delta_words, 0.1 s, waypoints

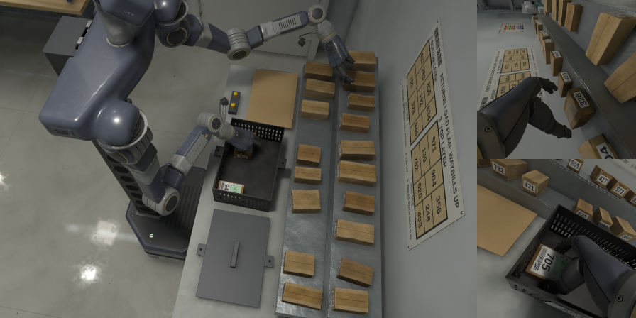R 29 1259 753, 5 97 23, 98 0 -21, 69, tips 14 6 124, 24 90 125, 6 90 125, -10 43 56, -22 42 51. L 420 1069 957, 78 62 -8, 10 0 99, 90, tips 15 6 124, 23 -99 125, 7 -99 126, -10 -40 66, -22 -39 59. Base. Camera 1312, 0 88 47, 100 0 0

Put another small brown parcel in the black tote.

R left 1 down 1 close 14t501517499i500491500m500494500r500500500l501500500 L away 1 tipaway 0 close 1t500500500i500499501m500500500r500500500l500500499 B500500500
